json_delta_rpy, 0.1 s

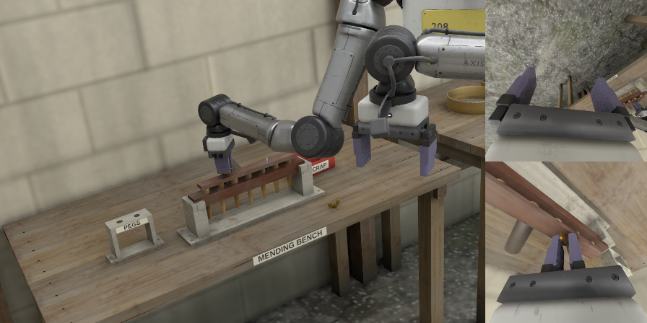R 144 -653 175, 0 0 -100, 93 36 0, 13. L 527 0 452, 0 0 -100, 0 -100 0, 94. Base. Camera 1373 335 862, -74 -55 -39, -55 82 -13

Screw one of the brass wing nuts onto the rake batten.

{"right": {"position": {"x": -0.1, "y": 0.4, "z": -0.1}, "rotation": {"roll": 0.0, "pitch": 0.0, "yaw": -1.3}, "grip": 0.19}}
